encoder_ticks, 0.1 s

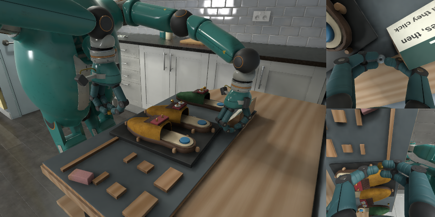R joints 94 65 -84 127 -89 76 79, 357 -152 933, 1 2 -100, -100 -4 -1, 4, tips 0 -13 130, 12 11 131, -12 6 130. L joints 94 21 -105 30 -63 72 80, 618 131 827, -3 -1 -100, 55 83 -2, 11, tips 0 16 129, 12 -12 131, -12 -12 131. Torso joints 477. Base. Camera 778 -489 1192, -53 73 -43, 81 58 0
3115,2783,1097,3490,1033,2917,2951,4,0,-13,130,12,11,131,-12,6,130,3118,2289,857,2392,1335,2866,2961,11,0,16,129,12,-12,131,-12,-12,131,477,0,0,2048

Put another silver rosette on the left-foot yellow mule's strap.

3115,2783,1097,3489,1032,2917,2951,0,0,-11,129,12,7,129,-12,6,130,3161,2311,862,2468,1329,2879,2940,0,0,13,128,12,-9,129,-12,-10,130,478,0,0,2048
